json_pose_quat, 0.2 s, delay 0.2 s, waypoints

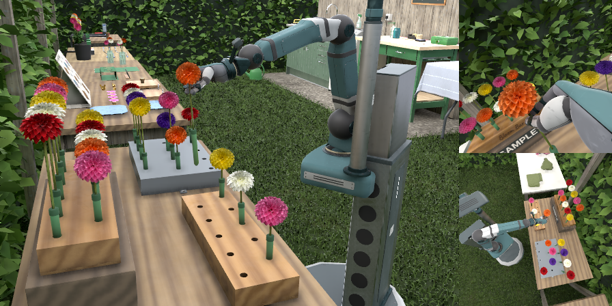R 305 583 323, -22 89 -41, 97 22 -5, 0, tips 16 38 125, 17 54 126, 6 43 68. Base. Camera -477 1546 581, 53 -78 -34, -83 -56 1
{"arm": {"position": [0.305, 0.583, 0.323], "rotation": [0.438, -0.535, -0.646, -0.324], "gripper": 0.000, "thumb": [0.016, 0.038, 0.125], "index": [0.017, 0.054, 0.126], "middle": [0.006, 0.043, 0.068]}, "base": [0.000, 0.000, 0.000]}

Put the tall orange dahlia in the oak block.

{"arm": {"position": [0.255, 0.621, 0.263], "rotation": [0.453, -0.504, -0.670, -0.303], "thumb": [0.016, 0.043, 0.122], "index": [0.017, 0.049, 0.124], "middle": [0.006, 0.043, 0.069]}}
